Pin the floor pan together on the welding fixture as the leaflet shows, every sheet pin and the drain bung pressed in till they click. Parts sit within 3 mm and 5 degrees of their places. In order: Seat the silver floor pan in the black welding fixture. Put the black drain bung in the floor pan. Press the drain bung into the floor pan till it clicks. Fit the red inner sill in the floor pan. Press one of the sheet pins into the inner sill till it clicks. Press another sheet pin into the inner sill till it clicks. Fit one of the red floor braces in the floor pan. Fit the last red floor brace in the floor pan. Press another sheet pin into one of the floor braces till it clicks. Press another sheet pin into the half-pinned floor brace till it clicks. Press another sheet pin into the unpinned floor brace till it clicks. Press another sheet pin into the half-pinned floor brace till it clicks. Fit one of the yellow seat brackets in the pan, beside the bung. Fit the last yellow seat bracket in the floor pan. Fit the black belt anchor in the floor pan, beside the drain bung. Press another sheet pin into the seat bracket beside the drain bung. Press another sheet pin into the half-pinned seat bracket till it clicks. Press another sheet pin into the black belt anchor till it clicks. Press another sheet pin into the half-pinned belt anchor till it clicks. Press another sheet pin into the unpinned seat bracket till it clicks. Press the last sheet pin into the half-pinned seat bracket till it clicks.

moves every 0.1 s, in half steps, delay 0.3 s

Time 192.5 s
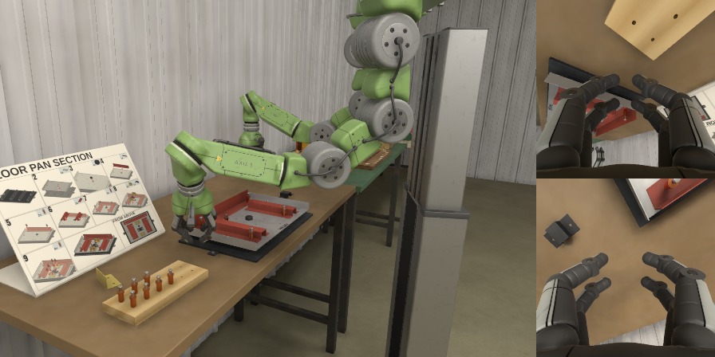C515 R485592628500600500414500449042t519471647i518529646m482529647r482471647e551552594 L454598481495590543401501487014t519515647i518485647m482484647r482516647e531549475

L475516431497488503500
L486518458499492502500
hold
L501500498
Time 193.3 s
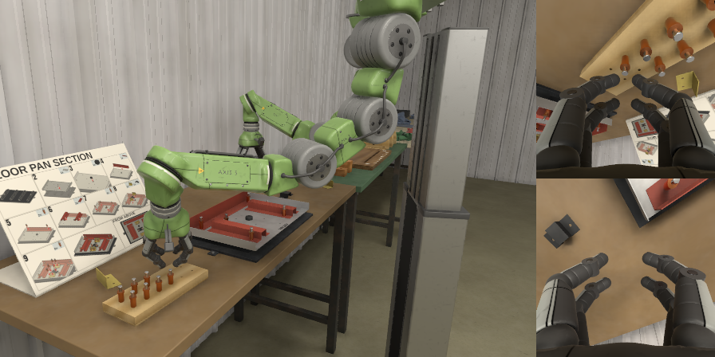C515 R485592628500600500414500449042t519471647i518529646m482529647r482471647e551552594 L446601460490590542403500475014t519515647i518485647m482484647r482516647e523546465

L501498503
hold
L501498503
hold
hold
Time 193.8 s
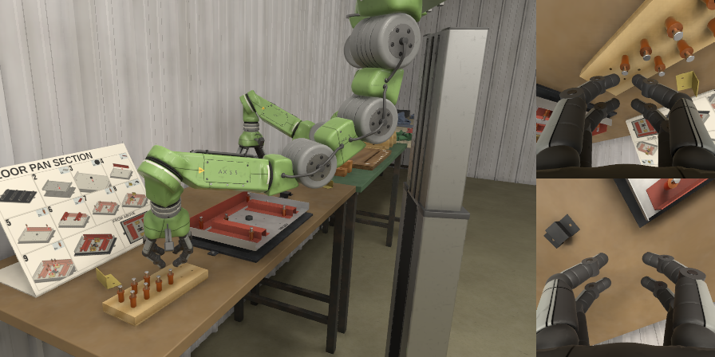C515 R485592628500600500414500449042t519471647i518529646m482529647r482471647e551552594 L445601460489590541403500475014t519515647i518485647m482484647r482516647e523547466

L504508502
L503518503
L503520503
L502518501i500502500m500501500r500499500
L502512501t500499500i500501500r500498500
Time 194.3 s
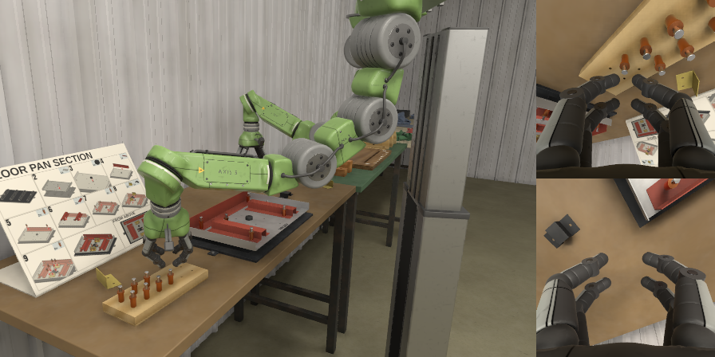C515 R485592628500600500414500449042t519471647i518529646m482529647r482471647e551552594 L445601460489591541403500475014t519515647i518485647m482484647r482516647e523547466

L504508502
Lm500501500
hold
hold
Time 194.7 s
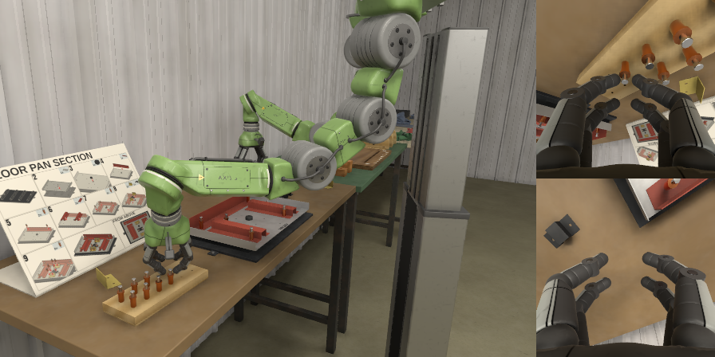C515 R485592628500600500414500449042t519471647i518529646m482529647r482471647e551552594 L445606461490590541403500475013t519515647i518486647m482485647r482515647e523548466

Lt500495500i500506500m500505500r500495500
hold
Lt500495500i500506500m500506500r500495500
Lt500500499i500501499m500506500r500495500
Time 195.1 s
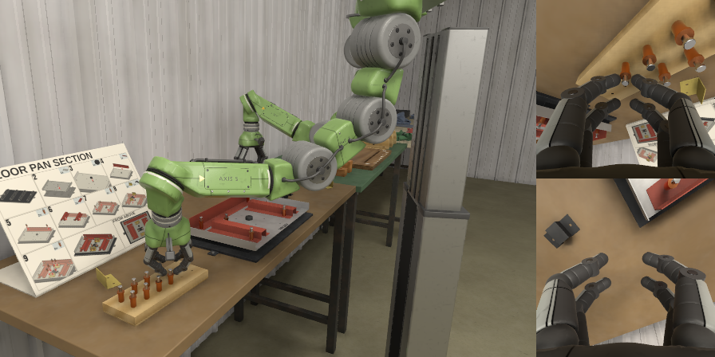C515 R485592628500600500414500449042t519471647i518529646m482529647r482471647e551552594 L446606461489590541403500475010t519513647i518487647m482487647r482513647e523548466

Lm500506500r500495500
Lt500496499i500507498m500503499r500497499
Lt500493498i500510496m500506496r500494496
hold
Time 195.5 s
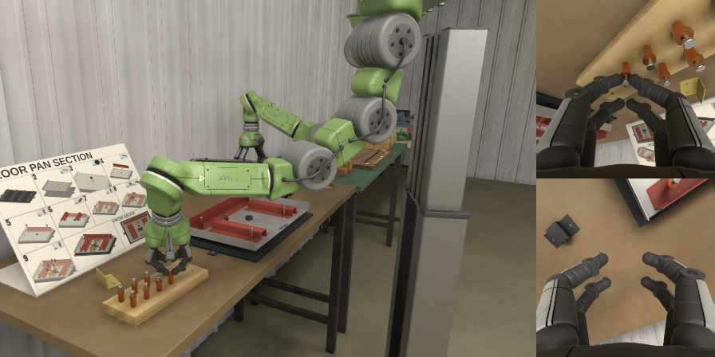C515 R485592628500600500414500449042t519471647i518529646m482529647r482471647e551552594 L446606461489591541403500475007t519512646i518488647m482493647r482507647e523548466

Lt500494498i500510496m500505497r500495497
Lt500495498i500507497m500504498r500496498
Li500507498m500503499r500497499
hold
hold
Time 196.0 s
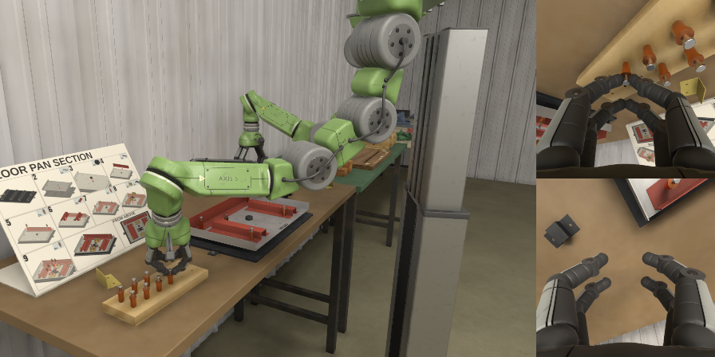C515 R485592628500600500414500449042t519471647i518529646m482529647r482471647e551552594 L446606461489591541403500475003t519510647i518490647m482494646r482506645e523548466

L502488501
L502480501
L502474501
L503470499
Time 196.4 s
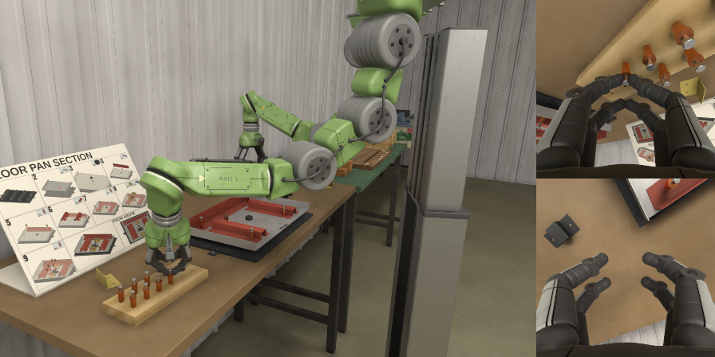C515 R485592628500600500414500449042t519471647i518529646m482529647r482471647e551552594 L446606461489591541403500475003t519510647i518490647m482494646r482507646e523548466

L500456500
L504444506
L513440528500502500500
L522444557500506500500
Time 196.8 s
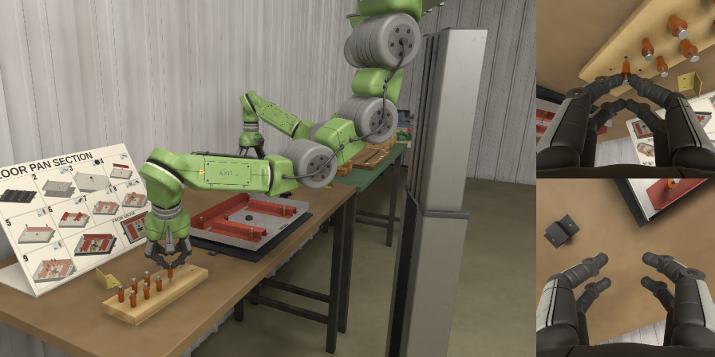C515 R485592628500600500414500449042t519471647i518529646m482529647r482471647e551552594 L446601461489591541403500475003t519510647i518490647m482494646r482507646e523547466

L533466581501510498500
L539488597501510498500
L541498603501510498500i500508497m500504498r500496498
L541500603501512498500t500494498m500505498r500495498
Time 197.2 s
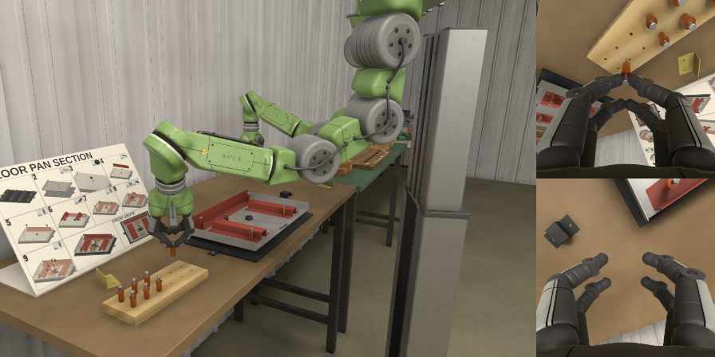C515 R485592628500600500414500449042t519471647i518529646m482529647r482471647e551552594 L448589467489591541403499476003t519510647i518490647m482494646r482507646e526544469

L541502601503512499500
L541502601503510499500
L541500601502510501500
L541500601502512501500
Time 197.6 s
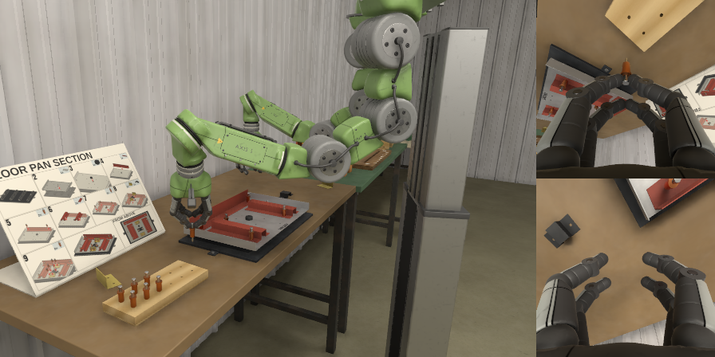C515 R485592628500600500414500449042t519471647i518529646m482529647r482471647e551552594 L456588488493591541401500484003t519510647i518490647m482494646r482507646e534547477

L540500600503512499500
L539498602503510499500
L540498600501510498500
L542500599501512498500
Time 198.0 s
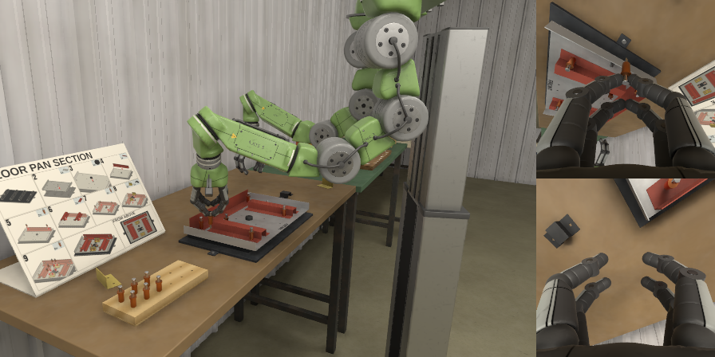C515 R485592628500600500414500449042t519471647i518529646m482529647r482471647e551552594 L465588513496591541400499493003t519509647i518490647m482494646r482507646e543549485

L541500601502512501500
L540500600502510501500
L540498600503510499500
L540498598503510499500
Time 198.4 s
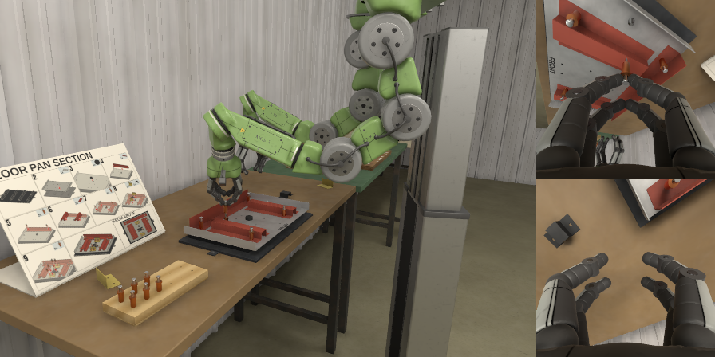C515 R485592628500600500414500449042t519471647i518529646m482529647r482471647e551552594 L472588532500591541400500500003t519509647i518490647m482494646r482507646e545549488

L540498598502510501500
L540498600502510501500
L540498600503510499500
L540498598503512499500
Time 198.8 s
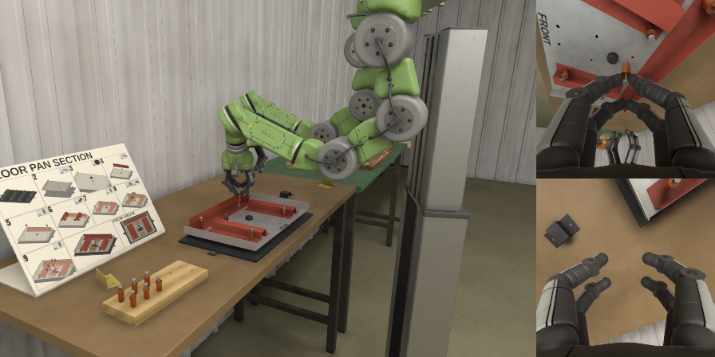C515 R485592628500600500414500449042t519471647i518529646m482529647r482471647e551552594 L481588557503591542400500508003t519509647i518490647m482494646r482507646e544549495

L540500598502512501500
L538500595502510501500
L531514576500506500500
L522526552502504501500
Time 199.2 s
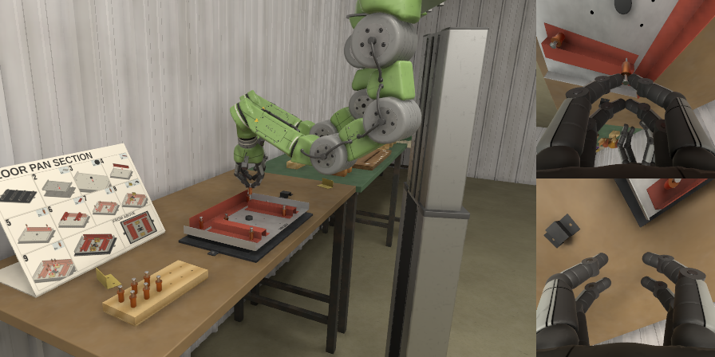C515 R485592628500600500414500449042t519471647i518529646m482529647r482471647e551552594 L489588576507591541401500515003t519509647i518490647m482494646r482507646e542548501

L511532525
L505534504502502501500
L500534496
L500530496t500495498i500506498m500503499r500497499
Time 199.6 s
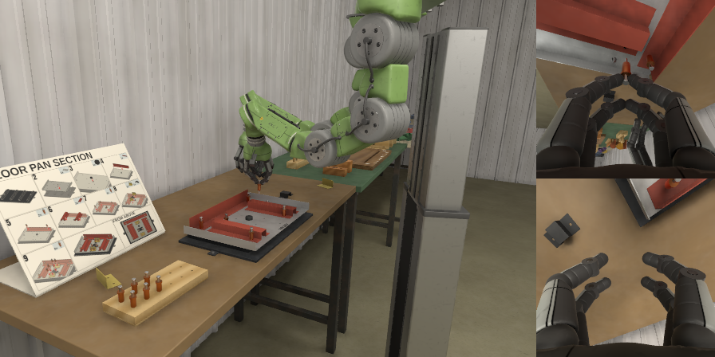C515 R485592629500600500414500449042t519471647i518529646m482529647r482471647e551552594 L495591593509591541402500521003t519509647i518490647m482494646r482507646e540547510

L501518498
L501506498
hold
hold
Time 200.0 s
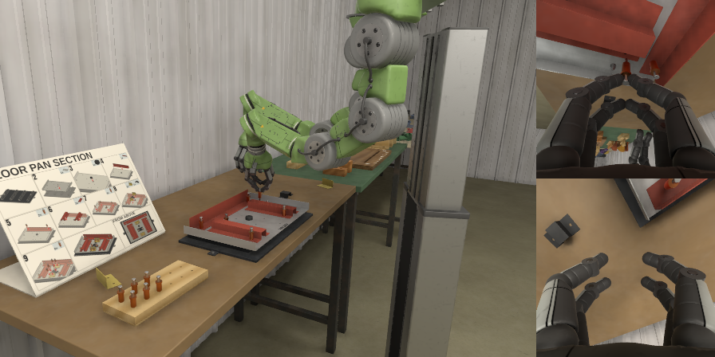C515 R485592628500600500414500449042t519471647i518529646m482529647r482471647e551552594 L495599594509591541402500522003t519509647i518490647m482494646r482507646e540549510

hold
hold
L502498496
L503498495
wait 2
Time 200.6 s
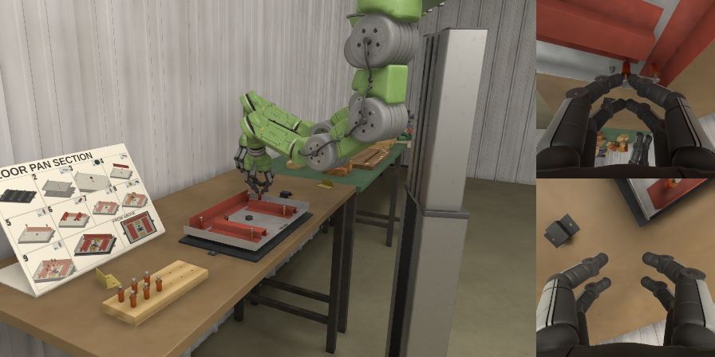C515 R485592628500600500414500449042t519471647i518529646m482529647r482471647e551552594 L495599594509591541402500522003t519509647i518490647m482494646r482507646e540549510

hold
L502504496499500497500
L503506495
L502506496499500497500
L503504499
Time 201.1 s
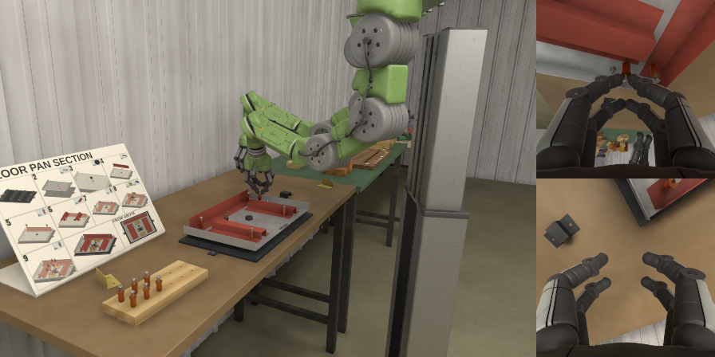C515 R485592628500600500414500449042t519471647i518529646m482529647r482471647e551552594 L495599593509591541402500522003t519509647i518490647m482494646r482507646e540549510

L502504501
L504506502
L503506499
L502506496
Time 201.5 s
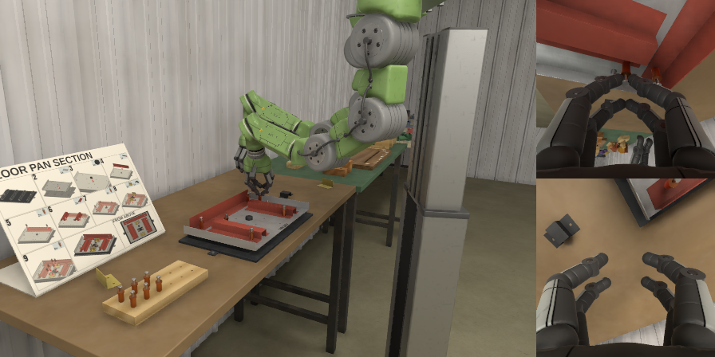C515 R485592628500600500414500449042t519471647i518529646m482529647r482471647e551552594 L495601593511591541402502522003t519509647i518490647m482494646r482507646e540549510

L502504496
hold
hold
L503504499t500494497i500508497m500505498r500495498
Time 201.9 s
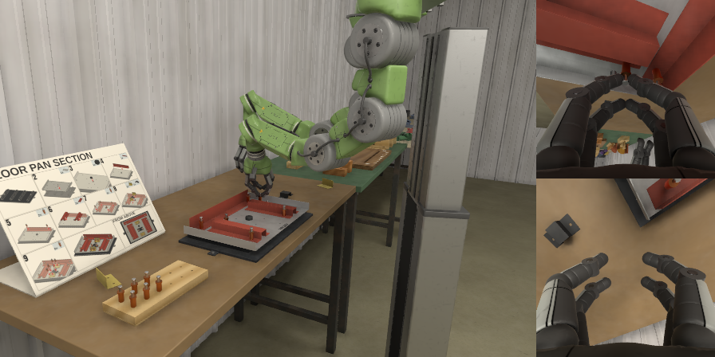C515 R485592628500600500414500449042t519471647i518529646m482529647r482471647e551552594 L496602594511591540402502522003t519509647i518490647m482494646r482507646e540550510

L501508498t500492496i500511495m500508496r500492496
L502512496t500491496i500512495m500509496r500491496
L503512495
L503516493i500513495m500510496r500491496
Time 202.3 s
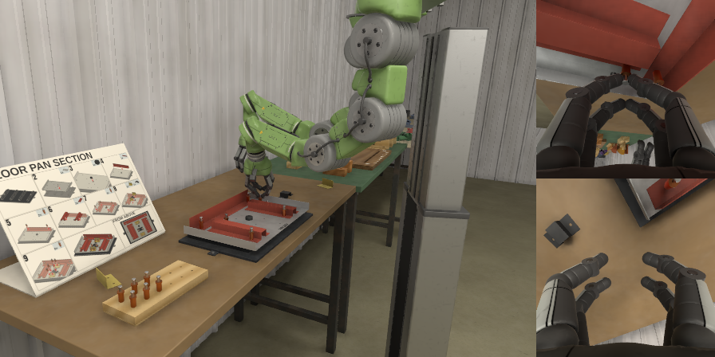C515 R485592628500600500414500449042t519471647i518529646m482529647r482471647e551552594 L496604594511591540402502522003t519509646i518490647m482494646r482506646e540550510

L503520493t500490496i500515494m500512495r500488495
L503520493t500488494i500518492m500514493r500486493
Lt500486493i500520491m500516491r500484492
Lt500485493i500522490m500518490r500482491
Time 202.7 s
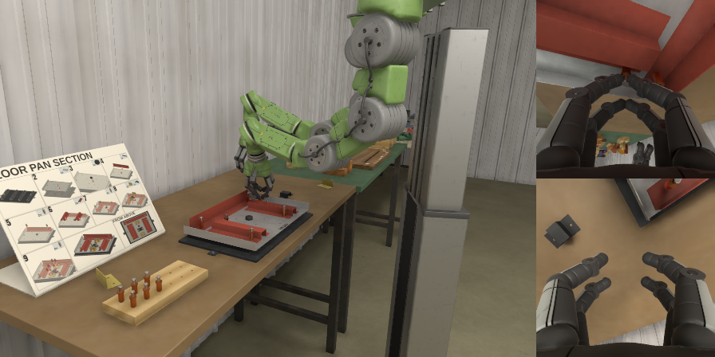C515 R485592628500600500414500449042t519471647i518529646m482529647r482471647e551552594 L496604594510591541402501522002t519509646i518490647m482495646r482506645e540550510

Lt500484492i500524488m500520489r500480489
L503516493i500525487
L503508495
L502500496
L501494498
L502492496
L503490497
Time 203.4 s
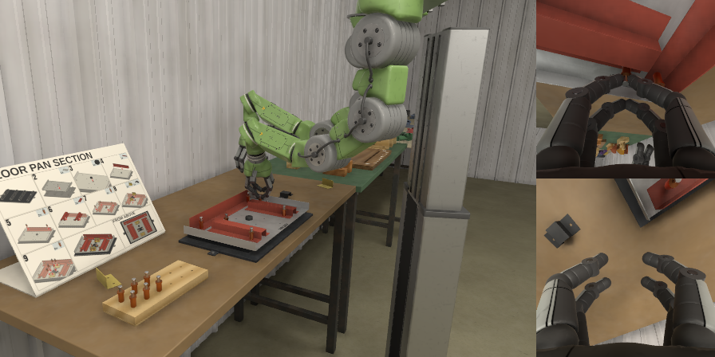C515 R485592628500600500414500449042t519471647i518529646m482529647r482471647e551552594 L496604594511591541402502522001t518508646i518491647m482495645r482506645e540550510

hold
hold
hold
hold
